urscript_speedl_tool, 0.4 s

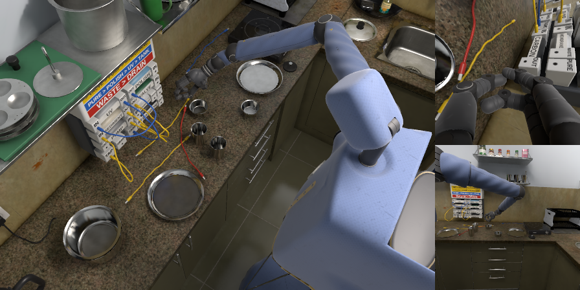R -196 1384 1212, -78 51 -36, -51 -85 -9, 0, tips 0 -13 171, 15 -1 172, -15 -25 120. Base. Camera 1502, 0 83 55, 100 0 0

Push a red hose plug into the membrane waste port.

speedl(in_tool([-0.021, -0.001, -0.029, 0.00, 0.00, 0.00]), a=5)
rq_move(255)
set_thumb([0.000, 0.000, 0.000])
set_index([0.000, 0.000, 0.000])
set_middle([0.000, 0.000, 0.000])
set_base([0.000, 0.000, 0.000])
